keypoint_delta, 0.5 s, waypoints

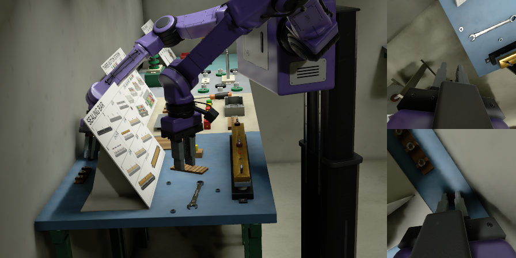R -395 639 1725, -18 92 -35, -89 0 46, 19. L -53 484 1217, 0 100 0, 71 0 71, 26. Base. Camera 655, -2 31 95, 100 6 0

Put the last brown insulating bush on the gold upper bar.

R510460519496500504504500500 L499499500 B500500500
